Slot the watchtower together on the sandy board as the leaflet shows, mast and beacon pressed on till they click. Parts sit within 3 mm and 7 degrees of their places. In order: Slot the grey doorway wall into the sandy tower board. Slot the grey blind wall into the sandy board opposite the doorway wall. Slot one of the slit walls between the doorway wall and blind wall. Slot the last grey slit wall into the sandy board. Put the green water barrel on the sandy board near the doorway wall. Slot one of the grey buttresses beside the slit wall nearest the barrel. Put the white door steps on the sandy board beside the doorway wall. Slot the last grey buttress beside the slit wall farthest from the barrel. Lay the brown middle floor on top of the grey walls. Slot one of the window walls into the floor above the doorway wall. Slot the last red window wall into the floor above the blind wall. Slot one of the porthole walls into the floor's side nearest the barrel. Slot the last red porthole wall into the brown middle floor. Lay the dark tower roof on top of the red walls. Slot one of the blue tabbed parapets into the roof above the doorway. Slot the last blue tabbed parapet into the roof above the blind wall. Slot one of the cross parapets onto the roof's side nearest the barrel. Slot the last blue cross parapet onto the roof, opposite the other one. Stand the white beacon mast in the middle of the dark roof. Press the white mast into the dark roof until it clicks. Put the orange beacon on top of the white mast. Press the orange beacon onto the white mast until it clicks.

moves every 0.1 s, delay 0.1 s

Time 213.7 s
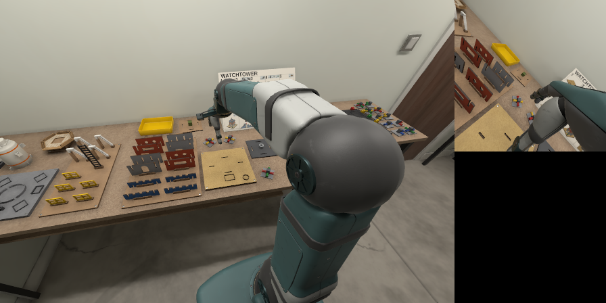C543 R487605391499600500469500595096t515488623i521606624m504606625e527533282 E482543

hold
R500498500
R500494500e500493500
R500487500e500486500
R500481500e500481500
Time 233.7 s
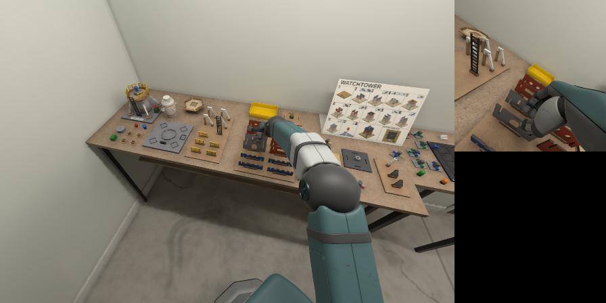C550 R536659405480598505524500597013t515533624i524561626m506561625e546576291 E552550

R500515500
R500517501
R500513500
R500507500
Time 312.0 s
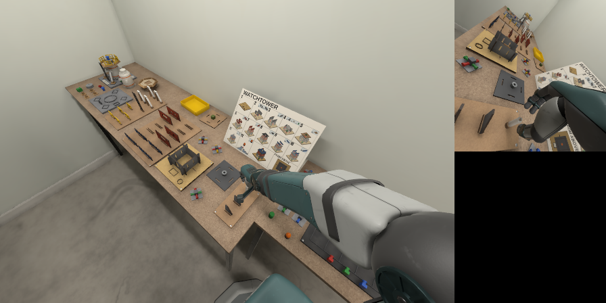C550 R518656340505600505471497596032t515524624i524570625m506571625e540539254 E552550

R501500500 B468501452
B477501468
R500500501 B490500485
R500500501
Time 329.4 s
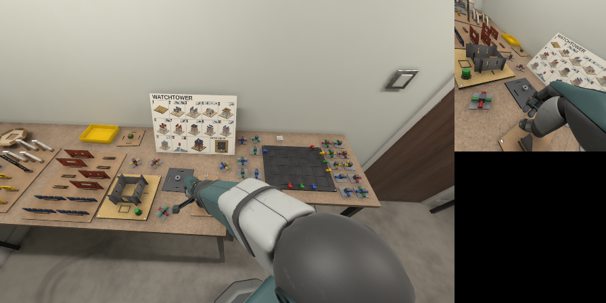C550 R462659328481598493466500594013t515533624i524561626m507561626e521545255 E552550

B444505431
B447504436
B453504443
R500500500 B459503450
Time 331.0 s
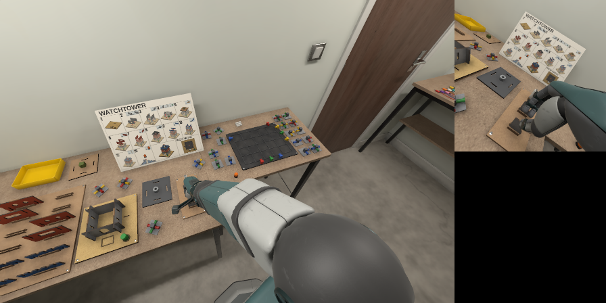C550 R462659327481598493466500594013t515533624i524561626m507561626e521545255 E552550

hold
R500504502 B500500500
R500507503500499499500
R500506502
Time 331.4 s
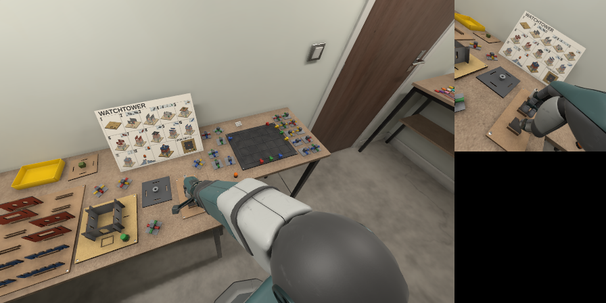C550 R462661328481598493466500594013t515533624i524561626m507561626e520546256 E552550

hold
hold
hold
hold
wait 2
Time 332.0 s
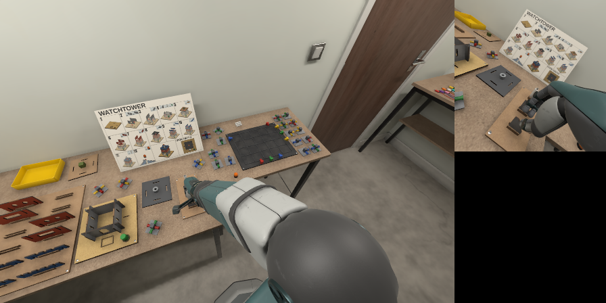C550 R462662328482598493465500594013t515533624i524561626m507561626e520546257 E552550

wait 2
R500509500500501501500
R501519499500502502500
R501523499
R501522499
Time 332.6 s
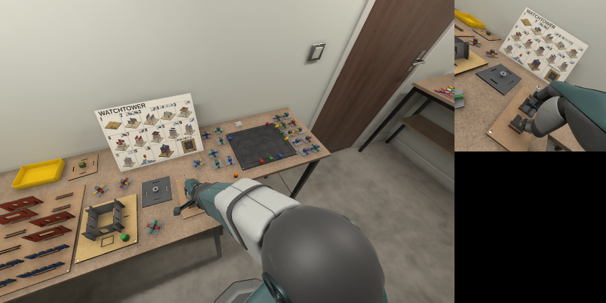C550 R462667328480598493467500594013t515533624i524561626m507561626e518549260 E552550

R500519500
R500517500
R500510500
hold
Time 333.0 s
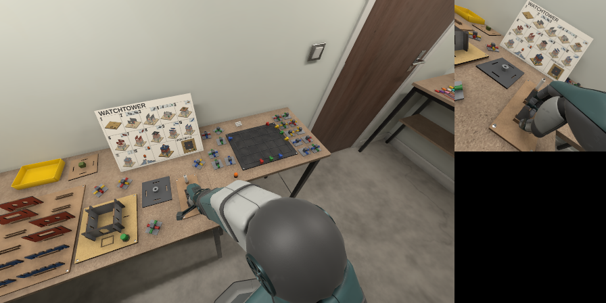C550 R462675328480598493467500594013t515533624i524561626m507561626e515553263 E552550

R501500499
Rt500504500i500494499m500494499
hold
Rt500504500i500494500m500495500
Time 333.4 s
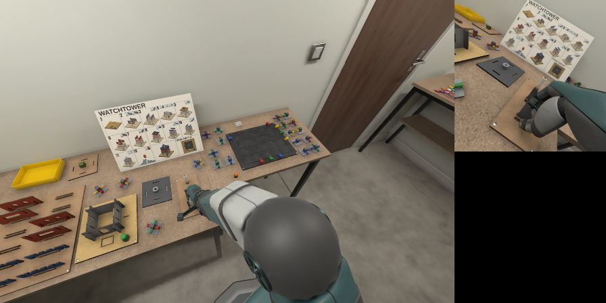C550 R462675328480598493467500594009t515534624i524559625m507559625e515553263 E552550

Rt500504500i500496500m500496500
Rt500504500i500495500m500496500
Rt500504500m500497500
Rt500505498m499497498
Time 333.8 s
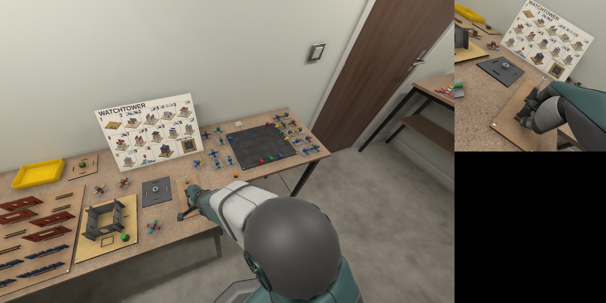C550 R462675328480598493467500594002t515538625i524554626m507555626e515553263 E552550

Rt501511496i498495498m499495497
Rt502516493i498492496m499492495
hold
Rt501515494i498490496m499491496
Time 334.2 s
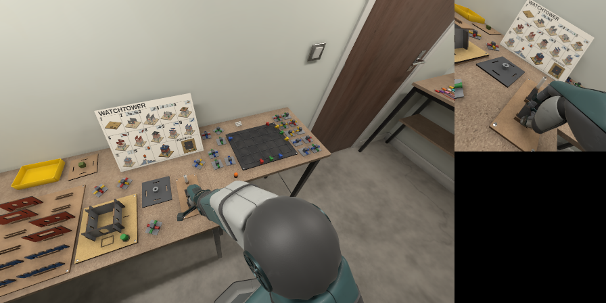C550 R462675328480598493467500594000t516540624i524553626m506554625e515553263 E552550

hold
hold
R500491499
R500482499
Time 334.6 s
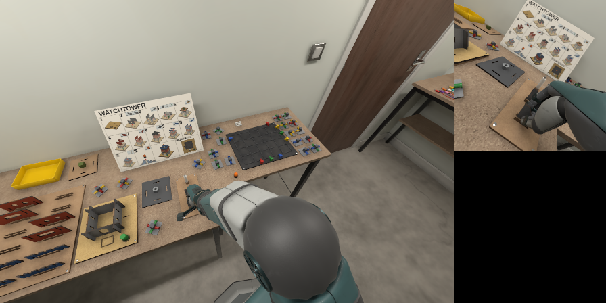C550 R462674328480598493467500594000t515540624i524553626m506554625e516552262 E552550

R499474500
R497471502
R489474508
R481480514499499500500
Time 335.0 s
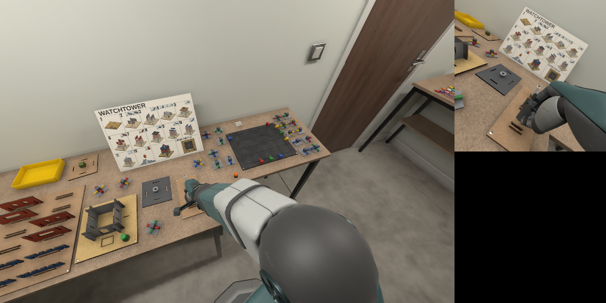C550 R460663330480598493467500594000t515539624i524553625m506554625e518548258 E552550

R471483521499498500500
R464483526
R462483528500498501500
R464485526
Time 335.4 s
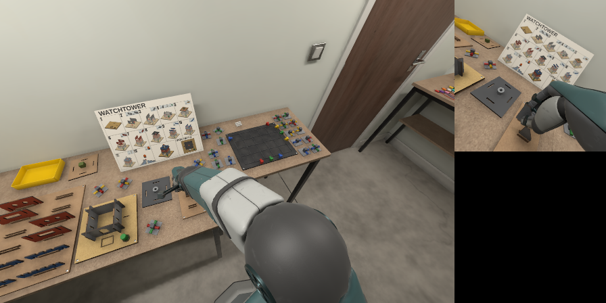C550 R446655340480598491464501593000t515539624i524553625m506554625e513553262 E552550

R472489520500499500500
R481492513500499500500
R490496506
R497499502
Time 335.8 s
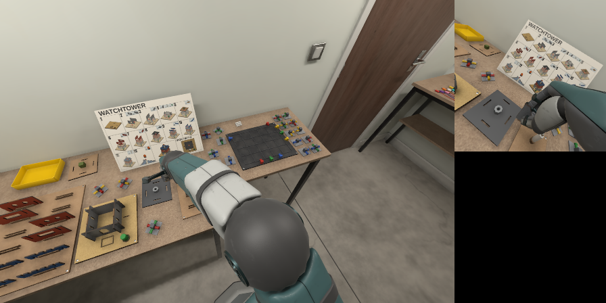C550 R437652346480598490463502593000t515539624i524553625m506554625e509558265 E552550

hold
hold
hold
B493500499
B481500497
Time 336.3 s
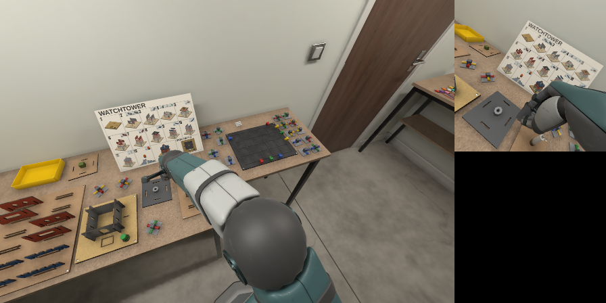C550 R437652346480598491463501593000t515539624i524553625m506554625e509558265 E552550

B468500496
B457500497
B448500495
B442500493
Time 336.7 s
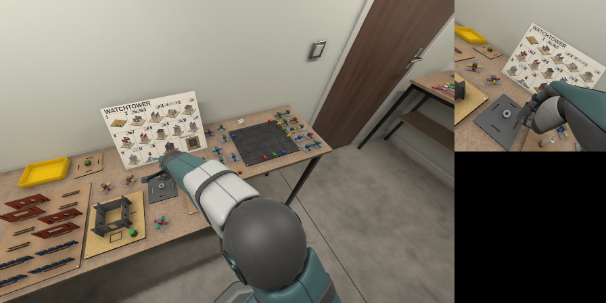C550 R437652346480597491463501593000t515539624i524553625m506554625e507558263 E552550

B438500492
B438500491
B440500491
B445500491
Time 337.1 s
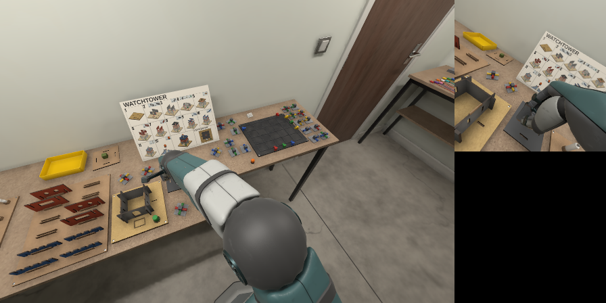C550 R437652346480598491463501593000t515539624i524553625m506554625e507558264 E552550

B454500492
B464500494
B476500496
B489500498
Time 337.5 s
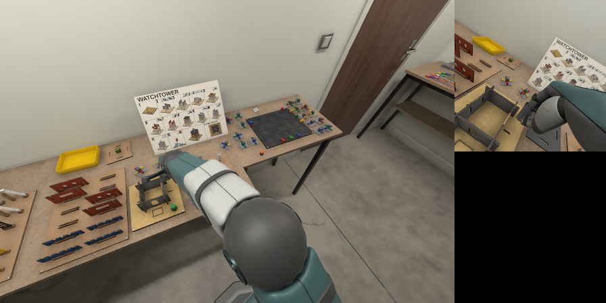C550 R437652347480598491463501593000t515539624i524553625m506554625e509558265 E552550

Rt502515495i497490496
hold
hold
hold
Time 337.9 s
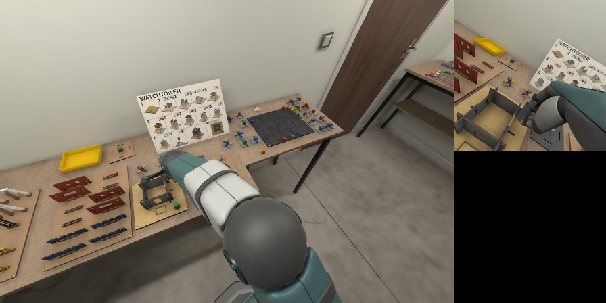C550 R437652346480597491463501593000t515539624i524552625m506553625e509558265 E552550

hold
hold
R503510502501500501500
R505522503502501501500
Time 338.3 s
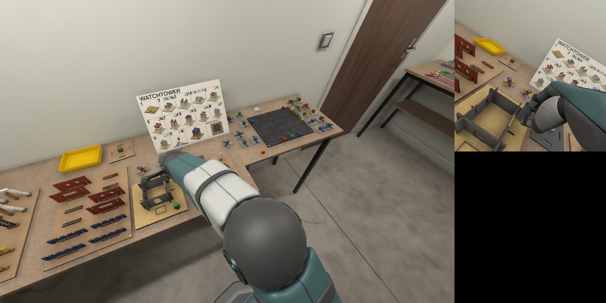C550 R437652346480598491463501593000t515539624i524552625m506553625e509558265 E552550

R505533503
R502537501
R500531500
R500522500
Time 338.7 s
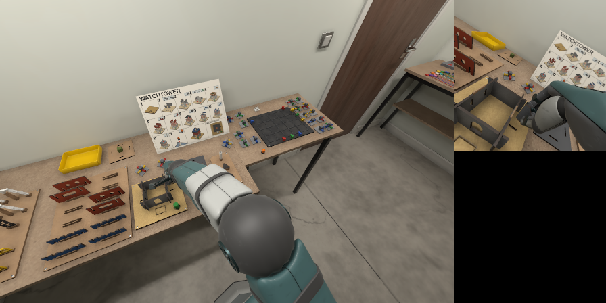C550 R438665347479597492464500593000t515539624i524552625m506553625e507563269 E552550

R501514500
R501510500
R500505500
hold
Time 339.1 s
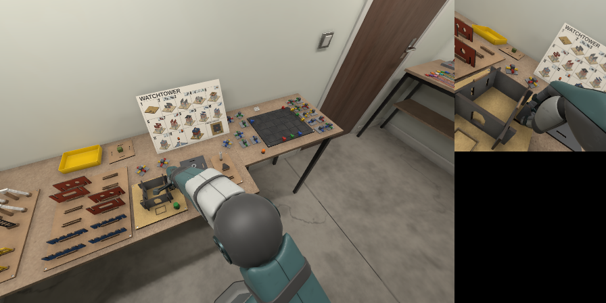C550 R438672348479597492464499593000t515539624i524552625m506553625e505567271 E552550

hold
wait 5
R498502498
R496503497499501501500
R496503498
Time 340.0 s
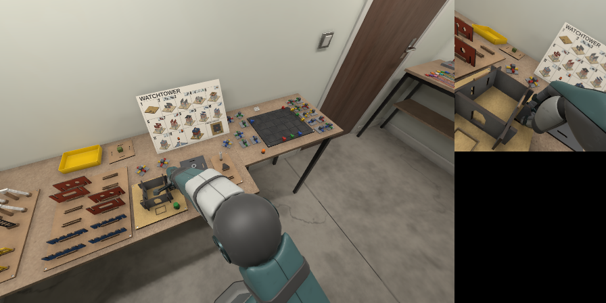C550 R438673347479597492464499593000t515539624i524552625m506553625e505567271 E552550

R499502499
R500503500
R500503500
R500504500
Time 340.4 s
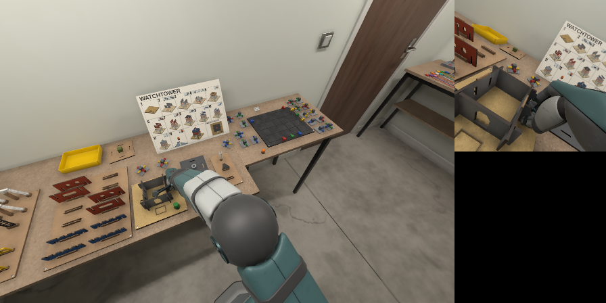C550 R437674347478597492465500593000t515539624i524552625m506553625e504568272 E552550

R501504499
R501504499
hold
hold
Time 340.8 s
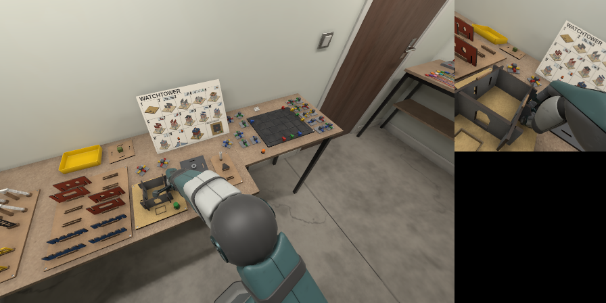C550 R437674347478597492465499593000t515539624i524552625m506553625e504569272 E552550

hold
hold
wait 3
R500505500t502518493i497488495m500491496
Rt502521491i497487494m500490495
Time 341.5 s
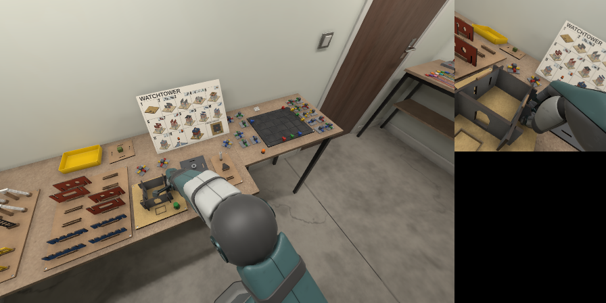C550 R437675347478597492465499593000t515539624i524552625m506553625e504569272 E552550

R501505499t502522491
Ri496487494m499491495
R500505499
hold
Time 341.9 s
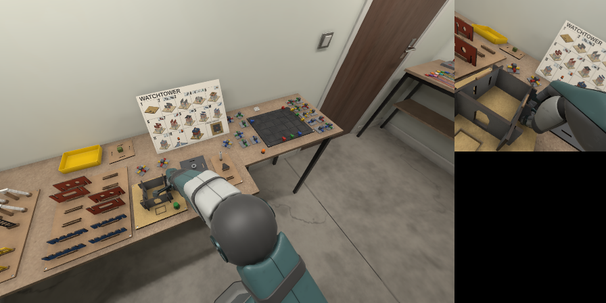C550 R437675347478597492465499594000t515539624i522552625m507553625e504569272 E552550

hold
hold
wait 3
R501501499
R501497499
